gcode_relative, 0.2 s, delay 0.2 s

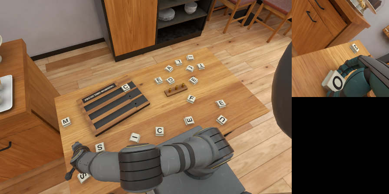R 320 433 13, 0 0 -100, 97 26 0, 37, tips 13 13 104, 20 63 105, 5 63 105. Base. Camera 20 244 794, 49 -24 -84, -43 -90 0

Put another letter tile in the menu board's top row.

G91 G1 X9.0 Y-12.5 Z19.3 A0.0 B0.0 C-3.3 S20.4
M100 (thumb) 1.0 9.6 -2.4
M100 (index) -0.6 -5.3 -0.5
M100 (middle) 0.0 -4.5 -1.3
